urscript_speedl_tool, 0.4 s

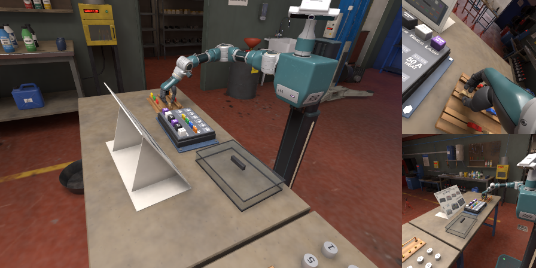R -158 503 1146, 1 100 0, -89 1 -46, 17, tips 15 31 125, 23 64 125, 7 62 126, -10 41 66, -21 39 59. Base. Camera 545, 3 53 85, 100 -5 0

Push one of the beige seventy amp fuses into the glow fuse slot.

speedl(in_tool([0.001, 0.000, 0.017, 0.00, 0.00, 0.00]), a=5)
rq_move(253)
set_thumb([0.000, 0.016, 0.000])
set_index([0.000, -0.015, 0.000])
set_middle([0.000, -0.019, 0.000])
set_ring([0.000, 0.000, 0.000])
set_little([0.000, 0.000, 0.000])
set_base([0.000, 0.000, 0.000])
